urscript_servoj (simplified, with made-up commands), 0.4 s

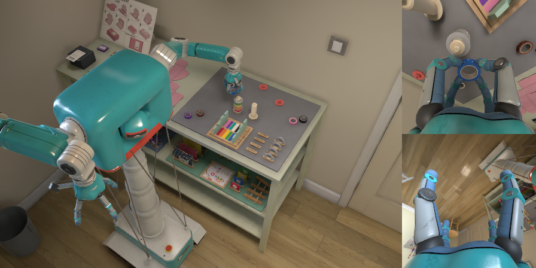R joints 5 146 7 108 -33 83 107, 317 -385 509, 0 0 -100, 0 100 0, 126, tips 0 -73 123, 72 0 123, 0 72 123, -72 0 123. L joints -35 53 33 115 -117 97 -95, 174 594 137, 1 -1 -100, 5 -100 1, 35, tips 0 25 122, 25 0 122, 0 -24 122, -24 0 122. Torso joints 592. Base. Camera 913 -646 1443, -40 52 -75, 81 58 -3
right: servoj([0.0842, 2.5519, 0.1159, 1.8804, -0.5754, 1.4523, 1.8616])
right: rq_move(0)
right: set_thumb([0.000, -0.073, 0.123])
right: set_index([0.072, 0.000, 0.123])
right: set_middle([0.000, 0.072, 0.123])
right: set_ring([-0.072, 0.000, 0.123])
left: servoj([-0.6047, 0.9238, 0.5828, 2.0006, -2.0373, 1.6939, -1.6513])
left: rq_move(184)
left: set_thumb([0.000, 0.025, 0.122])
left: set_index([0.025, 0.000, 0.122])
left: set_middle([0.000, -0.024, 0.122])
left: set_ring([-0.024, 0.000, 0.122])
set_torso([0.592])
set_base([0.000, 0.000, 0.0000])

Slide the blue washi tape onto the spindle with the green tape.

right: servoj([0.0833, 2.5525, 0.1166, 1.8790, -0.5749, 1.4539, 1.8610])
left: servoj([-0.5411, 0.9841, 0.5546, 1.9381, -2.0184, 1.7022, -1.6676])
left: rq_move(214)
left: set_thumb([0.000, 0.005, 0.112])
left: set_index([-0.005, 0.000, 0.105])
left: set_middle([0.000, 0.005, 0.106])
left: set_ring([0.006, 0.000, 0.105])
set_base([0.000, 0.000, -0.0002])
